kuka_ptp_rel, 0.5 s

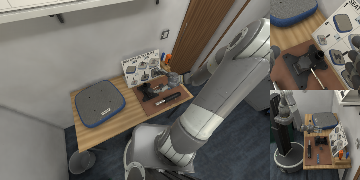R joints 32 30 8 126 47 69 -101, 519 34 280, 26 78 -56, 95 -10 30, 136, tips 0 -81 176, 30 78 179, 0 78 179, -30 78 179. Torso joints 856. Base. Head 5 57. Camera 9 163 931, 54 5 -84, 9 -100 0

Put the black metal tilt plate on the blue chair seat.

PTP_REL {A1 -8.98, A2 0.92, A3 -3.39, A4 -3.73, A5 -4.89, A6 -13.37, A7 9.88}
GRIP(102.4)
SET_thumb({thumb_x 0.0, thumb_y 11.0, thumb_z 0.4})
SET_index({index_x 0.0, index_y -19.9, index_z -0.1})
SET_middle({middle_x 0.0, middle_y -19.9, middle_z -0.1})
SET_ring({ring_x 0.0, ring_y -19.9, ring_z -0.1})
